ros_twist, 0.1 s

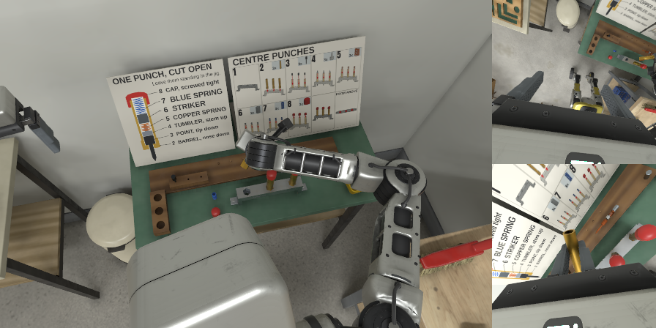R 557 -191 200, 56 -18 -81, -67 -67 -32, 19. L 472 254 540, 0 0 -100, 0 -100 0, 110. Base. Camera 102 -10 1024, 44 -14 -89, -31 -95 0

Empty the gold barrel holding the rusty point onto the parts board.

right_twist: {linear: {x: -0.022, y: 0.023, z: 0.005}, angular: {x: -0.22, y: -0.41, z: 0.40}}
right_gripper: {position: 0.000}
left_twist: {linear: {x: 0.000, y: 0.000, z: 0.000}, angular: {x: 0.00, y: 0.00, z: 0.00}}
left_gripper: {position: 0.110}
cmd_vel: {linear: {x: 0.000, y: 0.000}, angular: {z: 0.00}}
